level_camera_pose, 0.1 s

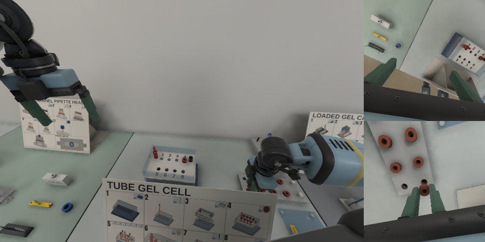R 279 500 234, 0 100 1, -12 1 -99, 21. L -302 192 267, 0 100 0, 99 0 17, 110. Base. Camera 1405, 0 60 80, 100 0 0
R570625309500600501488501401021 L424548317500600500599500517110 B500500500

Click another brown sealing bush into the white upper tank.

R565614309501600500489500401000
